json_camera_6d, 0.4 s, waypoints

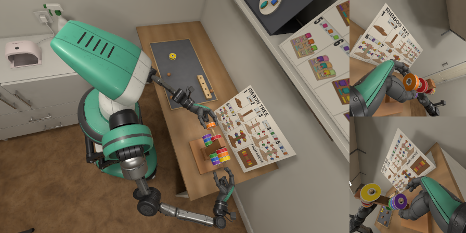R 238 285 853, -31 -89 33, 89 -15 42, 61, tips 15 9 124, 23 85 125, 6 85 125, -10 40 66, -22 39 59. L 180 43 849, 31 89 -32, -89 15 -42, 47, tips 15 -15 124, 24 -77 125, 6 -76 125, -10 -43 56, -22 -42 51. Base. Camera 1783, 13 -42 -90
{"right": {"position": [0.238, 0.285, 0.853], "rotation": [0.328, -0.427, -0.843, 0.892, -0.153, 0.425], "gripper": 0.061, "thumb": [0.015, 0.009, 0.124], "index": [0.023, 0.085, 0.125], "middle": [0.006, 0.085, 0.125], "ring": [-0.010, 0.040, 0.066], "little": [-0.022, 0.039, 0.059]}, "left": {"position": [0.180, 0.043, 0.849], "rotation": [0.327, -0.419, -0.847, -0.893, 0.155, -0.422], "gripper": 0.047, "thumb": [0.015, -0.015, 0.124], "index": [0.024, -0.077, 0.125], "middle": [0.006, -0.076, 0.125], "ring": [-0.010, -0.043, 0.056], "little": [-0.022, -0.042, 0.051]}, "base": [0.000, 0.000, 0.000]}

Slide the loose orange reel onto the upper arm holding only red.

{"right": {"position": [0.238, 0.285, 0.853], "rotation": [0.328, -0.427, -0.843, 0.892, -0.153, 0.425], "gripper": 0.061, "thumb": [0.015, 0.009, 0.124], "index": [0.023, 0.085, 0.125], "middle": [0.006, 0.084, 0.125], "ring": [-0.010, 0.040, 0.066], "little": [-0.021, 0.039, 0.059]}, "left": {"position": [0.182, 0.052, 0.844], "rotation": [0.327, -0.419, -0.847, -0.894, 0.155, -0.421], "gripper": 0.032, "thumb": [0.017, -0.029, 0.122], "index": [0.024, -0.070, 0.125], "middle": [0.006, -0.069, 0.124], "ring": [-0.010, -0.043, 0.056], "little": [-0.021, -0.041, 0.051]}, "base": [0.000, 0.000, 0.000]}
